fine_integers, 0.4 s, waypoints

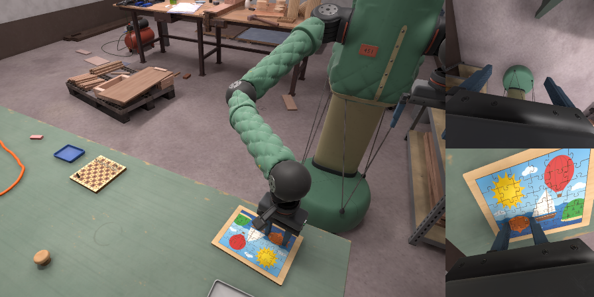R 970 -133 20, 0 0 -100, -16 -99 0, 40. L 630 124 235, 0 0 -100, 0 -100 0, 110. Camera 1383 -83 637, -69 -35 -63, -45 89 0
96961,-13329,1960,31296,-2457,59,4005,62966,12356,23535,-31409,-25,30,11000

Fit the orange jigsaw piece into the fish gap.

96905,-13350,3276,31299,-2458,63,8001,62969,12359,23532,-31411,-18,29,11000
